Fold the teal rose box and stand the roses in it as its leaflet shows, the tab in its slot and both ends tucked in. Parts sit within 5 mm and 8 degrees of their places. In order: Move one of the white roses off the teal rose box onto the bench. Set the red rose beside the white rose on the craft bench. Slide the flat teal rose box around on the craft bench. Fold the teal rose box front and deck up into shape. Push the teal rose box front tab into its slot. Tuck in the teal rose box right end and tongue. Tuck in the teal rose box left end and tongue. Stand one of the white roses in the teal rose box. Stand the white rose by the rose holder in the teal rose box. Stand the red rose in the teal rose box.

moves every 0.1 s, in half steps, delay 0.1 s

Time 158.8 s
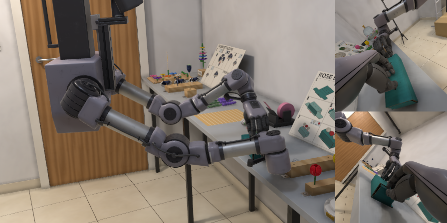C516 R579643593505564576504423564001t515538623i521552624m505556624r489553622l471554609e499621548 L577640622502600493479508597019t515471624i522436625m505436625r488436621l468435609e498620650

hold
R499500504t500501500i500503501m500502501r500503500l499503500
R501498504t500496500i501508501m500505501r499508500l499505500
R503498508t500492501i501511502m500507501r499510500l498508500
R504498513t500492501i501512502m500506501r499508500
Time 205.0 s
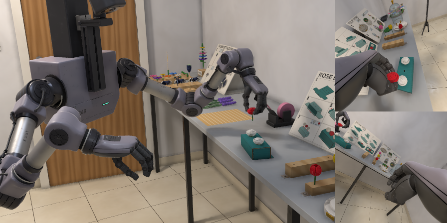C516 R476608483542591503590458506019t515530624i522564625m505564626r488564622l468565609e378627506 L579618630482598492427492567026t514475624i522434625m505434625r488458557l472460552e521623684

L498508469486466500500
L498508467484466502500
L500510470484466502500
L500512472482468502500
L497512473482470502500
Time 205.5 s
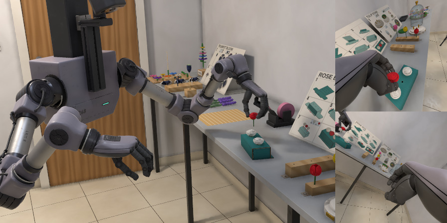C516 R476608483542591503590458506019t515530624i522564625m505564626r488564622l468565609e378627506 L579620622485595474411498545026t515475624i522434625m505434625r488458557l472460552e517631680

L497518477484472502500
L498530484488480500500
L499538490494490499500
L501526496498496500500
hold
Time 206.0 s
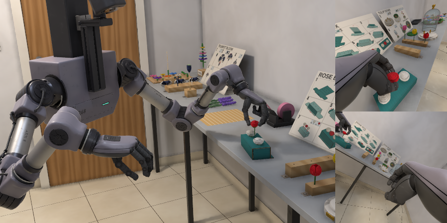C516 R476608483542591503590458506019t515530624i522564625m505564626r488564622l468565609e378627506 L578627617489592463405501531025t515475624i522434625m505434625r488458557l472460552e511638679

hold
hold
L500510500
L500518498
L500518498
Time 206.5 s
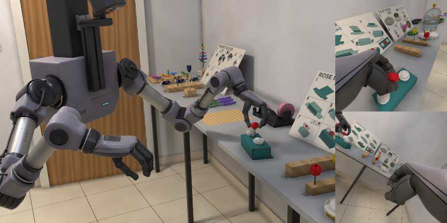C516 R476608483542591503590457506019t515530624i522564625m505564626r488564622l468565609e378627506 L578629617489592463405501531025t515475624i522434625m505434625r488458557l472460552e510639679

L500512498
L500514500
L500518500
L500526500
L500532500
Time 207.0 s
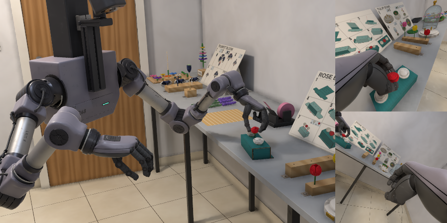C516 R476608483542591503590458506019t515530624i522564625m505564626r488564622l468565609e378627506 L579634617489592463405501531025t515475624i522434625m505434625r488458557l472460552e508640680

L500532500500498500500t500494499m500503499
L500530500
L500518500
hold
hold
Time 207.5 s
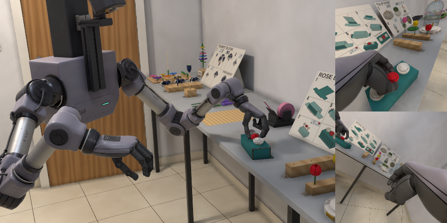C516 R476608483542591503590457506019t515530624i522564625m505564626r488564622l468565609e378627506 L579639617489592463405501530025t515475624i522435625m505435625r488458557l472460552e505643681

Lt500496500i500503500m500501500
Lt500499500i500501500
Lt500501500i500499500m500499500
hold
Lt500501500i500499500m500499500
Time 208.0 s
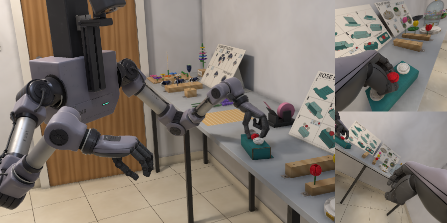C516 R476608483542591503590457506019t515530624i522564625m505564626r488564622l468565609e378627506 L579639617489592463405501530027t515476624i522434625m505434625r488458557l472460552e505643681

Li500499500m500498500
Lt500503500i500497500m500497500
Lt500508500i501492500m500491500r500501502l500501502
Lt500510500i501489500m500489500r500501505l500501504
Lt500511500i501488500m500488500r500501506l500501505
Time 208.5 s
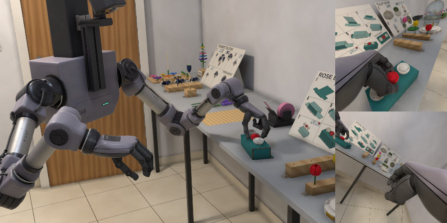C516 R476608483542591503590457506019t515530624i522564625m505564626r488564622l468565609e378627506 L579639617489592463405501530042t515483624i523426625m505426625r488459560l473461554e505643681

Lt500506500r500501505l500501504
Lt500502500r500501504l500501503
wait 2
Ll500500501
L500498500
hold
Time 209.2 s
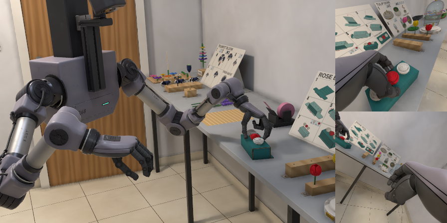C516 R476608483542591503590457506019t515530624i522564625m505564626r488564622l468565609e378627506 L579639617489592463405501530055t515488624i524418625m505418625r489460566l473462560e505643681

L500498500
L500498500
hold
L500496500
L500482502
L501462506
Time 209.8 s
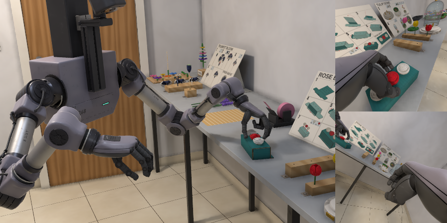C516 R476608483542591503590458506019t515530624i522564625m505564626r488564622l468565609e378627506 L578637617490592463405501530055t515488624i524418625m505418625r489460566l473462560e506642681

L503442510
L505424511
L503408506
L502404502
L500436500
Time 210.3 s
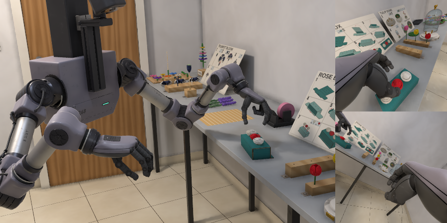C516 R476608483542591503590457506019t515530624i522564625m505564626r488564622l468565609e378627506 L579617619490592463405501530055t515488624i524418625m505418625r489460566l473462560e516633679

hold
hold
L498502500
hold
hold
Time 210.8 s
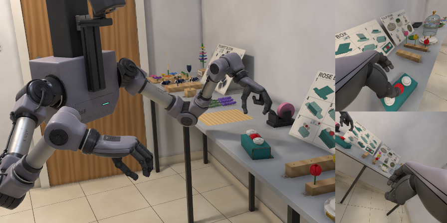C516 R476608483542591503590457506019t515530624i522564625m505564626r488564622l468565609e378627506 L579614619490592463405501530055t515488624i524418625m505418625r489460566l473462560e517631678

hold
hold
hold
hold
hold
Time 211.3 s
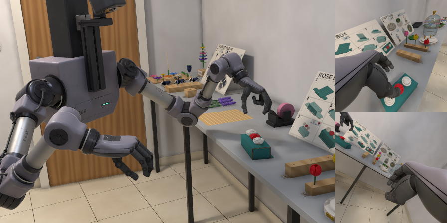C516 R476608483542591503590457506019t515530624i522564625m505564626r488564622l468565609e378627506 L579614619490592463405501530055t515488624i524418625m505418625r489460566l473462560e517631678

hold
hold
hold
hold
hold
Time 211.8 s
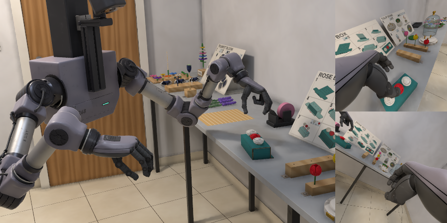C516 R476608483542591503590457506019t515530624i522564625m505564626r488564622l468565609e378627506 L579614619490592463405501530055t515488624i524418625m505418625r489460566l473462560e517631678

done
